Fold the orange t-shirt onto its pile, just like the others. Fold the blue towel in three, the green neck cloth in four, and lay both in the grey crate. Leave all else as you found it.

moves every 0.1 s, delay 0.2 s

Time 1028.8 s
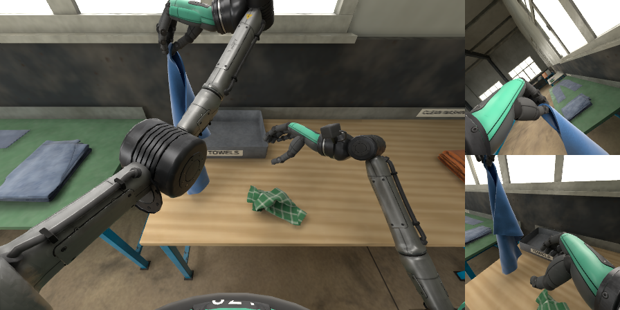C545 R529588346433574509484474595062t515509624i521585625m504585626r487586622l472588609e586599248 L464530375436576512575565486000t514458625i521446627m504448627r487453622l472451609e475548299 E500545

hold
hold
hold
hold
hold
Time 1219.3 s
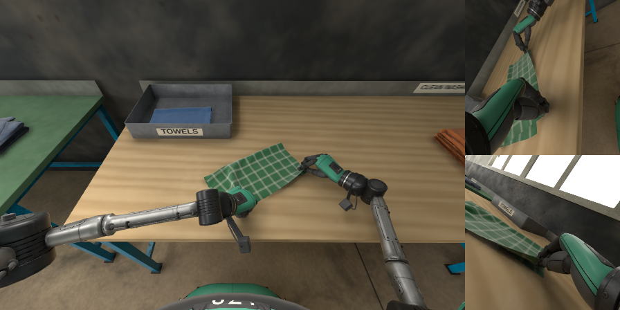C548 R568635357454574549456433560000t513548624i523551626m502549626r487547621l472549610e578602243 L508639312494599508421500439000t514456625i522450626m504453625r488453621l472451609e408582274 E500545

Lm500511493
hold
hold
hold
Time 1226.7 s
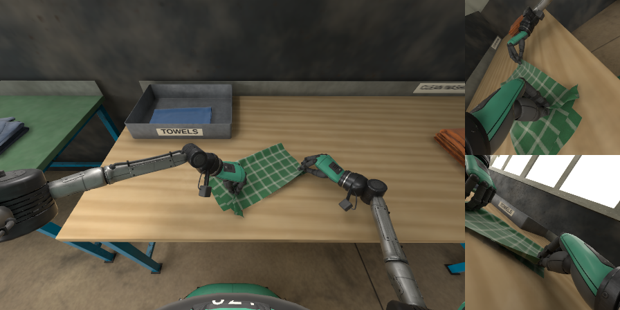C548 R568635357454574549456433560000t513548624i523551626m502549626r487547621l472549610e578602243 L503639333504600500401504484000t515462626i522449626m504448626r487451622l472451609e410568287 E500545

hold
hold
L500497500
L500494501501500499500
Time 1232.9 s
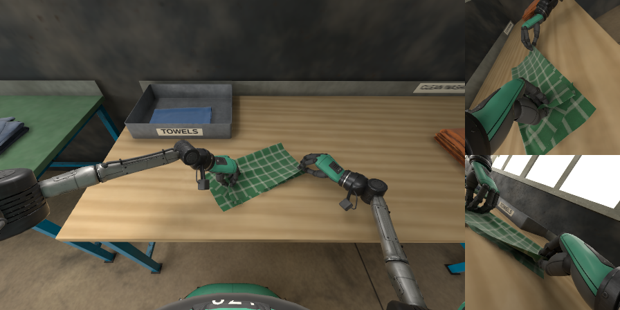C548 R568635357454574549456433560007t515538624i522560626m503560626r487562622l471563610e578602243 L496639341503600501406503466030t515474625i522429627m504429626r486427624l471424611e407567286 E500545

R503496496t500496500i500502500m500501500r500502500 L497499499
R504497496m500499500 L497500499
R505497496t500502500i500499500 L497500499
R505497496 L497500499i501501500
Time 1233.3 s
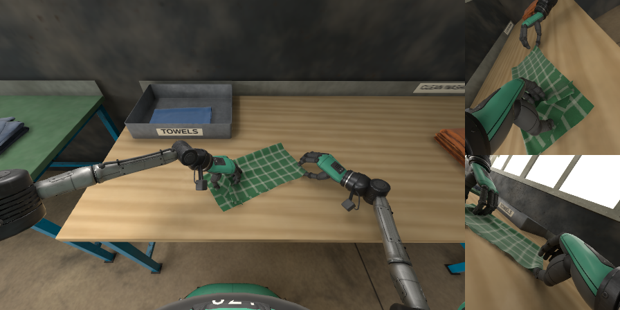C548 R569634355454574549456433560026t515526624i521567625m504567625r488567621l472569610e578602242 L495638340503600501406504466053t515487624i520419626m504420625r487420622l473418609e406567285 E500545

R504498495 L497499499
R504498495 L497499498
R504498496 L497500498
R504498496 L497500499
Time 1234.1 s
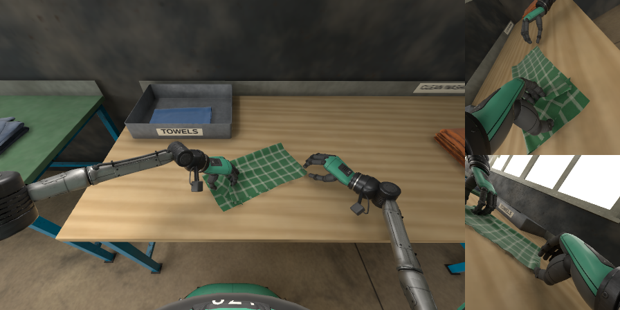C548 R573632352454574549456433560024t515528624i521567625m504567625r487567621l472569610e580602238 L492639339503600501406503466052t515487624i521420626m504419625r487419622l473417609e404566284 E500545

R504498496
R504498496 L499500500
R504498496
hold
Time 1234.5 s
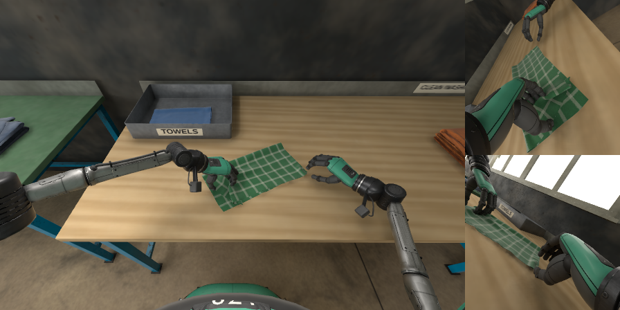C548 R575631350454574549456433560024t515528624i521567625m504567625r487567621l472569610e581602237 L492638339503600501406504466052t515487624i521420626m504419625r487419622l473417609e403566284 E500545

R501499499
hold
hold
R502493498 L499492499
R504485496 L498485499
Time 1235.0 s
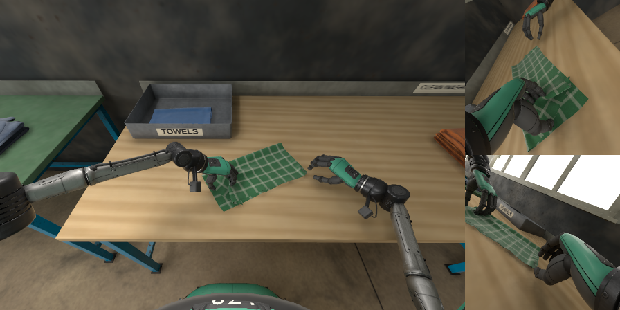C548 R576631349454574549456433560024t515528624i521567625m504567625r487567621l472569610e581602237 L491639339503600501406503466052t515487624i521420626m504419625r487419622l473417609e403566284 E500545

R504480495498503498500 L497480500
R503479493496506496500 L495477500
R502479492496509494500 L492475501
R501479492495510494500 L489476502
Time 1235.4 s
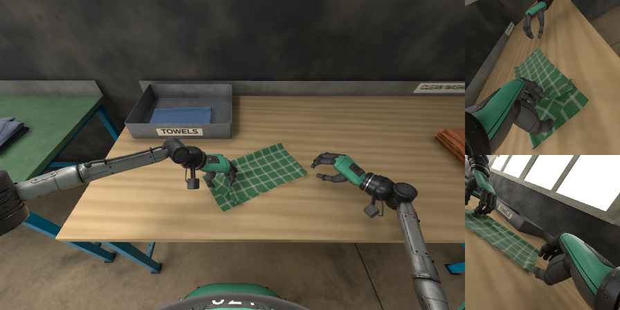C548 R577625348455575548456434562024t515528624i521567625m504567625r487567621l472569610e583601234 L490633339503600501406503466052t515487624i521420626m504419625r487419622l473417609e401564283 E500545

R500481492495510494500e512493480 L488477503
R500483492495509494500e511493483 L487479504
R500487493495508494500 L486483505
R500491495497507496500 L488487504
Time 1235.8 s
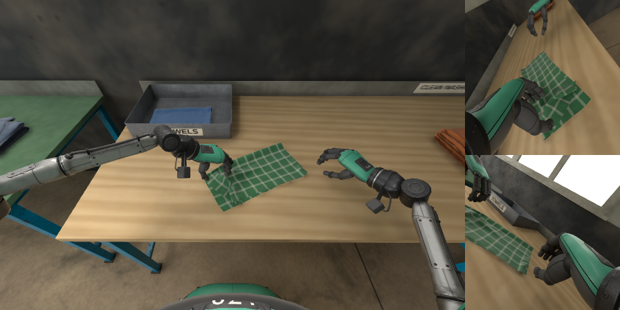C548 R578617344469582548460443572024t515528624i521567625m504567625r487567621l472569610e587599224 L486623340504600501406504466052t515487624i521420626m504419625r487419622l473417609e397560282 E500545

R499495497498504498500 L493493502
hold
hold
hold
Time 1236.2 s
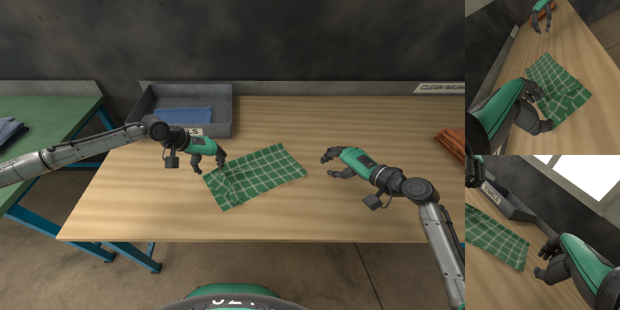C548 R578613342479587545464450579024t515528624i521567625m504567625r487567621l472569610e588598220 L482617341504600501406504466052t515487624i521420626m504419625r487419622l473417609e394557281 E500545

hold
B500501499
B500505493
R500500500 B498513480
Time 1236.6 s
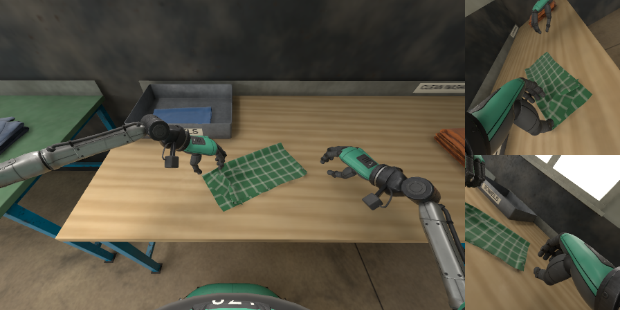C548 R578613342479587545464450579024t515528624i521567625m504567625r487567621l472569610e588598220 L481617341503600501406503466052t515487624i521420626m504419625r487419622l473417609e394557281 E500545

B497523466
L497499499 B497533453
B496540443
B496545435
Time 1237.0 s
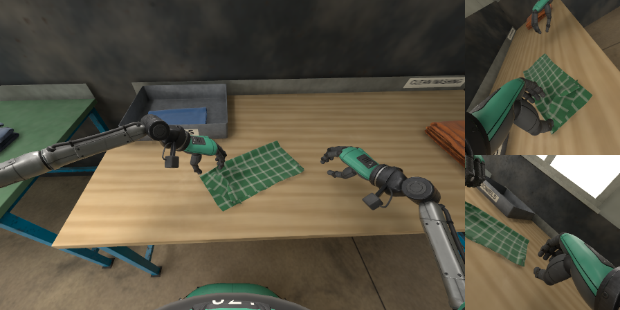C548 R577614342479587545464450579024t515528624i521567625m504567625r487567621l472569610e587598220 L481617341503600501406503466052t515487624i521420626m504419625r487419622l473417609e393557280 E500545

B496548429
L500500501 B496550427
B496549428
B497546432
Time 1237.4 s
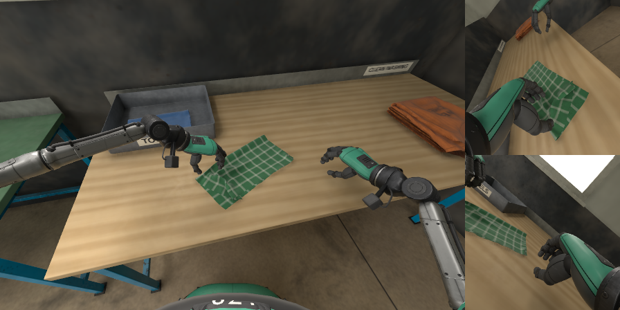C548 R578613342479587545464450579024t515528624i521567625m504567625r487567621l472569610e585598218 L481617341503600501406503466052t515487624i521420626m504419625r487419622l473417609e393557283 E500545

B496542440
B496535450
B497526461
B498517475
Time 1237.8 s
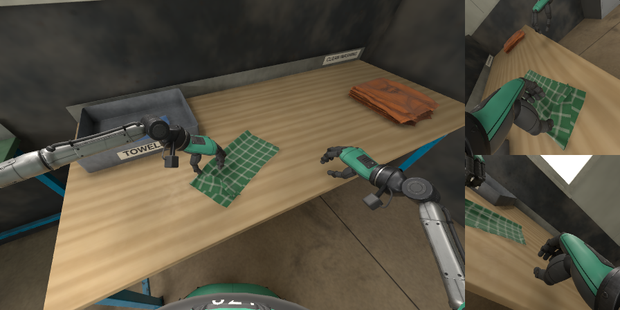C548 R578613342479587545464450579024t515528624i521567625m504567625r487567621l472569610e589598221 L482617342504600501406504466052t515487624i521420626m504419625r487419622l473417609e395557281 E500545

B499507489
hold
hold
hold
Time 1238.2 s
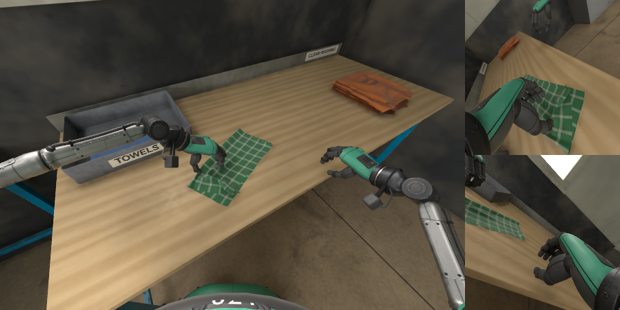C548 R578613342479587545464450579024t515528624i521567625m504567625r487567621l472569610e589598220 L482617342504600501406504466052t515487624i521420626m504419625r487419622l473417609e395557281 E500545

hold
hold
hold
hold
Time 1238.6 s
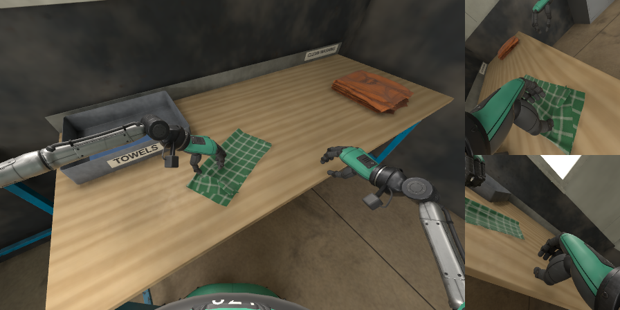C548 R578613342479587545464450579024t515528624i521567625m504567625r487567621l472569610e588598220 L481617341503600501406503466052t515487624i521420626m504419625r487419622l473417609e394557281 E500545

R491500502498502501500t500496500i500503500m500503500r500503500l500503500 L501500507499499500500t500497500i500503500m500503500r500503500l500503500
R481500503496505501500t500491500i500509500m500509500r500509500l500509500 L500500514499497499500t500495500m500501500
R474499504495507501500t500490500i500510500m500510500r500510500l500510500 L500499518498496498500t501485498i499507499m500504499
R470499505495508501500 L500499521498495498500t500498500i500502500m500501500
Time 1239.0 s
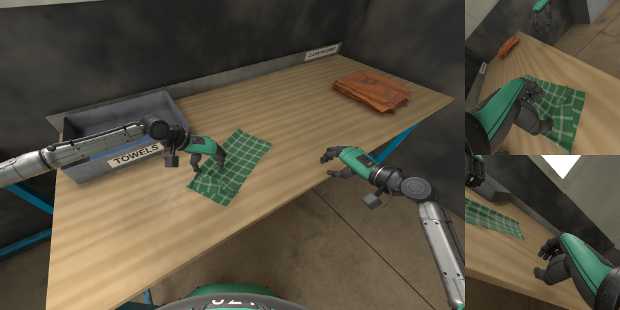C548 R576613342479587544465451580026t515527624i521567625m504567625r487568621l472570610e587598221 L481617343503600500406503465051t515487624i521421626m504420625r487420622l473418609e395557281 E500545

R468500507494508501500i500502500 L501500523498495499500t500503501i500499500m500501500
R467500508493509501500 L501500523498494499500
R465500508493510502500 L502500524498494498500
R464501508493510502500e476507516 L502500524498494498500
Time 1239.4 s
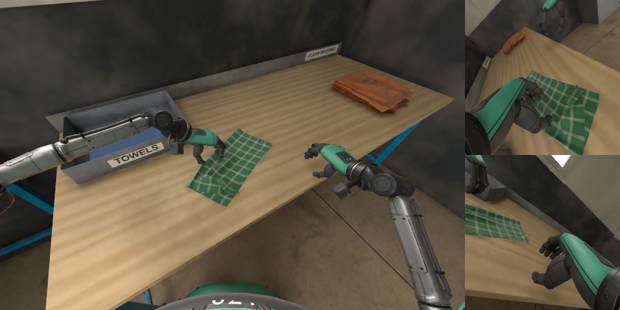C548 R564614344482590539476458587045t515517624i521577625m504577625r487577621l472579610e580602224 L482617351506600497409504459042t515481624i521424625m504422625r487422622l473420609e399558285 E500545

R463501509493510502500e487503519 L502500523498494498500
R464502510492511501500e491502522 L503500523498493498500
R465503511492511501500e491501525 L503501522498493498500
R466504512492511502500e491499527 L503502521498493498500
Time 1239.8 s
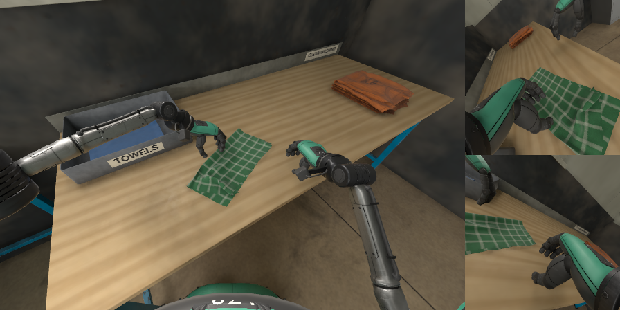C548 R549615348484594531491467594045t515517624i521577625m504577625r487578621l472579610e569605231 L483617362509599494413505451045t515483625i521423625m504422625r487422622l473420609e406559289 E500545

R467506511493512503500e492498527 L503504519498493498500
R469507511494512503500e493497526 L503506517498494498500
R471511511495512503500e493496525 L503511515498494498500
R473514511495512503500e494495524 L504515514499494498500
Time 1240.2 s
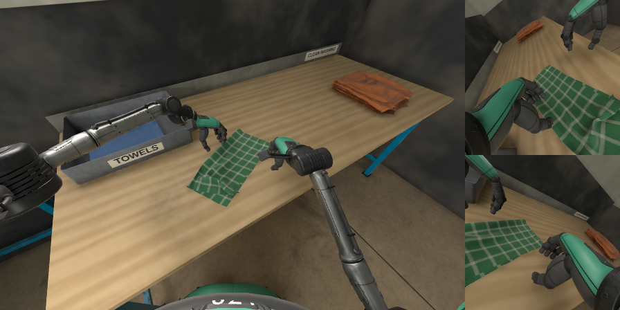C548 R534617352486597522508479597045t515517624i521577625m504577625r487578621l472579610e565605243 L484619371513599491419505442045t515483625i521423625m504422625r487422622l473420609e413560293 E500545

R476517510495511503500e496494523 L503518512499494498500
R480517509496510503500e498494521 L503518510499495498500
R483516508497509503500e498494519 L503516508500496498500
R486514507497508502500e497495516 L502514506500497499500
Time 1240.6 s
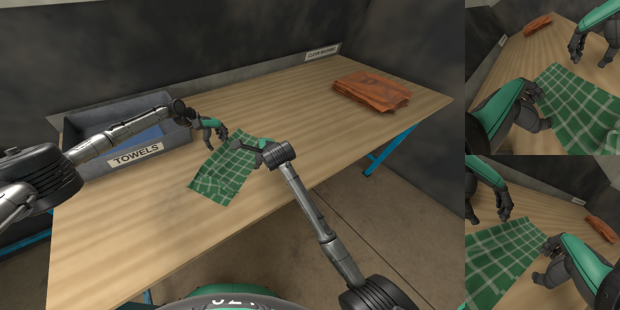C548 R521624358485597516528489595045t515517624i521577625m504577625r487578621l472579610e563602256 L486626377517598489425506434045t515483625i521423625m504422625r487422622l473420609e422563295 E500545

R492507504e497496509 L501508504500498500500
Re499499502 L501502501500499500500
R500499499500500501500
R500500499
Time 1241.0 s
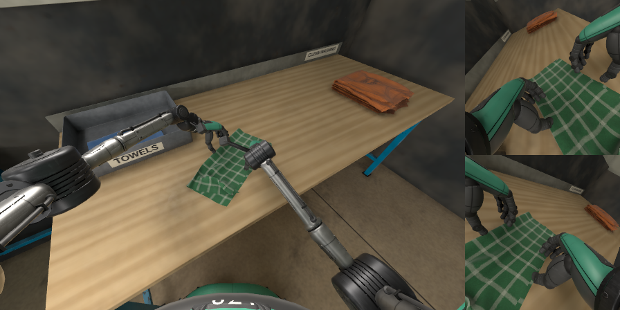C548 R516629360484598514537493593045t515517624i521577625m504577625r487578621l472579610e562601260 L487630380519598490428507431045t515483625i521423625m504422625r487422622l473420609e426565296 E500545

R500500500 L499500500
R498503501e502498503 L499503500
R496506501e504497505 L499507499
R495508501e503497505 L499509499
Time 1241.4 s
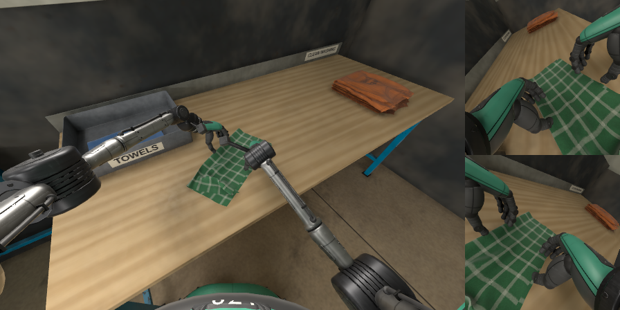C548 R516629360483598514537493592045t515517624i521577625m504577625r487578621l472579610e561601260 L487630380519598490428507431045t515483625i521423625m504422625r487422622l473420609e425565296 E500545

R494510501e502498505 L498509499
R494509502e502498505 L498508499
R495507501e502498505 L499507499
R497503500e502498503 L500504499
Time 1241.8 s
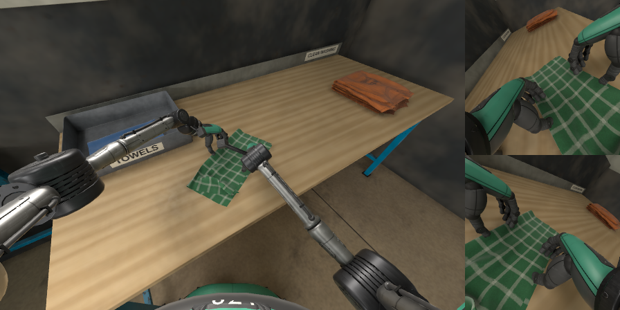C548 R514633361483598514537493593045t515517624i521577625m504577625r487578621l472579610e563600263 L486634379519598490428507431045t515483625i521423625m504422625r487422622l473420609e427567295 E500545

hold
R501500500
hold
hold
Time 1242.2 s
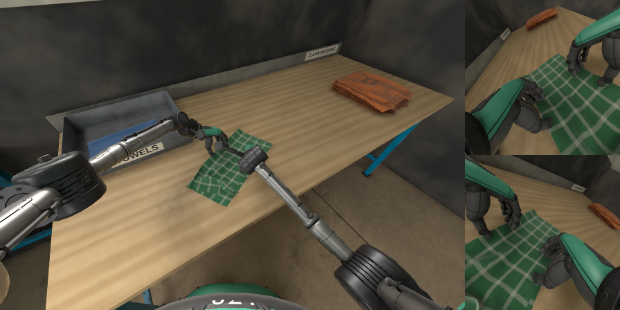C548 R512635361483598514537493592045t515517624i521577625m504577625r487578621l472579610e563599263 L486636379519598490428507431045t515483625i521423625m504422625r487422622l473420609e427567295 E500545

R500502500 L500503500
R499505500 L500505500
R499507501 L501506500
R499506501 L501506500
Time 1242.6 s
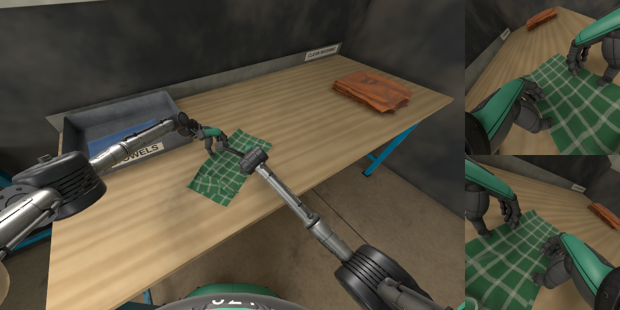C548 R513636361483598514537493592045t515517624i521577625m504577625r487578621l472579610e563599263 L486637379519598490428507431045t515483625i521423625m504422625r487422622l473420609e428568295 E500545

R500505500
R500504500
R500504500 L500502500
hold
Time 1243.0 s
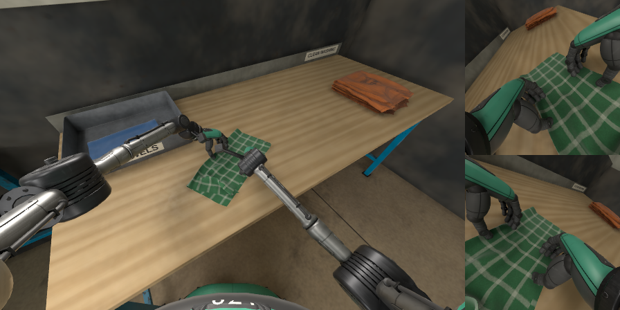C548 R512638361483597514537493592045t515517624i521577625m504577625r487578621l472579610e563599263 L486639379519598490428507431045t515483625i521423625m504422625r487423622l473420609e429568295 E500545

L501502500
L501503500t499501500
Rt499499501
hold
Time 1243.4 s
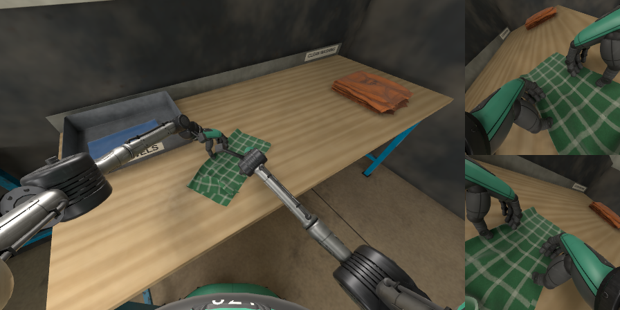C548 R512638362483597514537493593045t515517624i521577625m504577625r487578621l472579610e563599264 L486639379519598490428507431045t515483625i521423625m504422625r487422622l473420609e429568296 E500545

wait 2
R500504500t500505500i500495500m500495500r500495500l500497500 Lt500495500i500505500m500504500r500505500l500506500
hold
Rt500506500i500495500m500495500r500495500l500497500 Li500505500m500504500r500505500l500506500
Rt500506500i500496500m500495500r500495500l500497500 L500504501t500495500i500505500m500504500r500505500l500506500
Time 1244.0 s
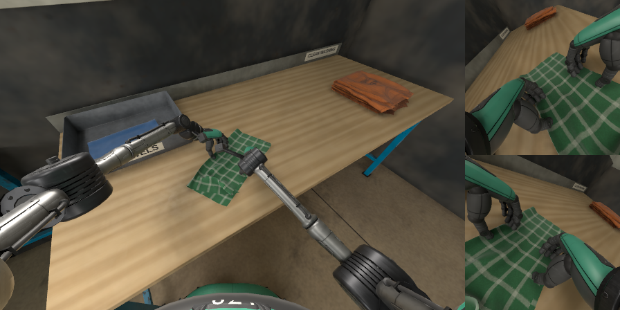C548 R512638362482597514537494593041t515518625i521574625m504575625r487575621l472578610e563599264 L487639379519598490428507431042t515482624i521426625m504425625r487425622l472424609e429568296 E500545

R501503501i500496500m500495500r500495500l500497500 Li500505500m500504500r500505500l500506500
Rt500506499i500496500m500495500r500495500l500497500 Lt500495500i500505500m500504500r500505500l500505500
Rt499506499i500496500m500495500r500495500l500496500 L500503500t500495500i500505500m500504500r500505500l500505500
R500503501i500496500m500495500r500495500l500496500 Lt499495500i500505500m500504500r500505500l500505500
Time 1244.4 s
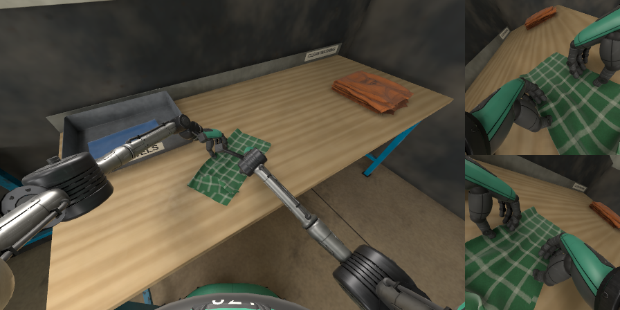C548 R512638362482597514537494593030t516523625i521568625m504568625r487568621l472574610e563599264 L487639379519598490428507431032t515478625i521432625m504430625r487432622l472431609e430568296 E500545

R500503500t499504500i500495500m500495500r500495500l500495500 Lt499495500i500505500m500504500r500505500l500505500
R500504500i500495500m500495500r500495500l500494500 Lt499494500i500505500m500504500r500505500l500505500
Rt500503500i500495500m500495500r500495500l500494500 Lt499494500i500505500m500504500r500505500l500504500
Rt500504500i500495500m500495500r500495500l501494499 Lt499494500i500505500m500504500r500505500l500505500
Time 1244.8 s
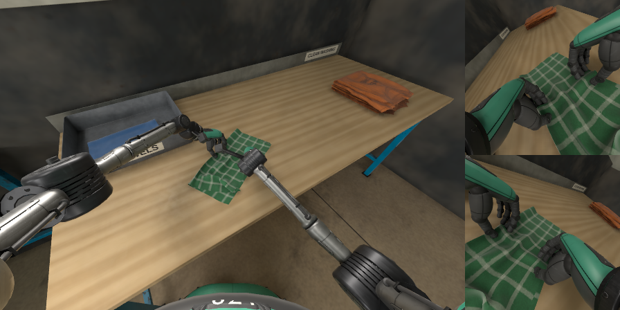C548 R512638362483597514537493592017t515529624i521562625m504561625r487561622l472567610e563599264 L487639379519598490428507431020t516473625i521439625m504435625r487439622l472438609e430568296 E500545

Ri500495500m500495500r500495500l501493499 L500504501t499494500i500505500m500504500r500505500l500505500
Rt499504500i500495500m500495500r500495500l500494500 Lt499494500i500505500m500504501r500506500l500505500
Rt499504500i500495500m500496500r500495500l500496500 Lt499494500i500506500m500504501r500506500l500505500
Rt500505500i500494500m500496500r500495500l500495500 L499503500t500494499i500506499m500505500r500506500l501505500
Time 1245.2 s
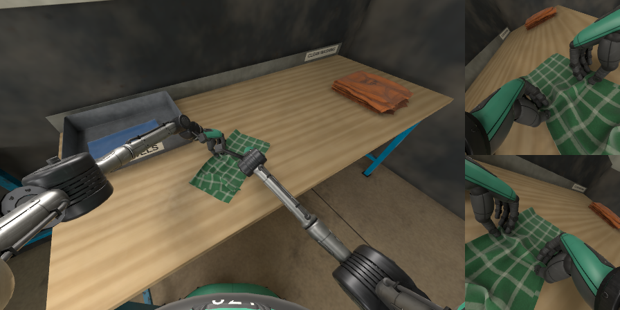C548 R512638362483597515537493592009t516532624i521557626m504556625r487556622l473560609e563599264 L487639379519598490428507431009t516467625i521445626m504440625r487444622l472444609e430568296 E500545

Rt500506500i500494499m500495500r500495500l500495500 Lt500493499i500507498m500506499r500506500l501505500
Rt499506499i500493498m500495500r500495500l500495500 L498504500m500507499
Rt499507499m500495500l500495500 Lt499497499
Rt500510497m500499499 L498505499i499501500m500506500
